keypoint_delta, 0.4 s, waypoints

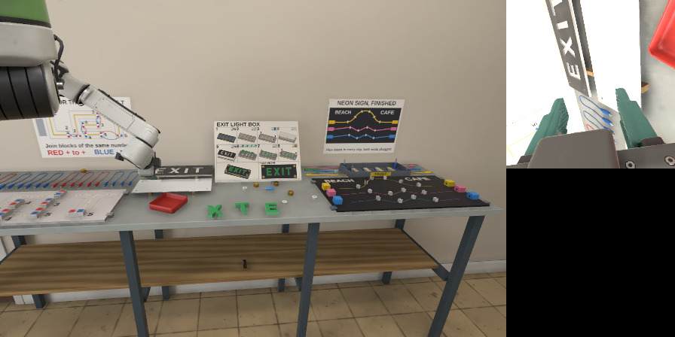R -392 410 1030, -9 58 81, 7 82 -57, 60. Base. Camera 537, 1 36 93, 100 -2 0

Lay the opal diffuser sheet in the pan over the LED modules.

R499578498505528480499469522 B500500500
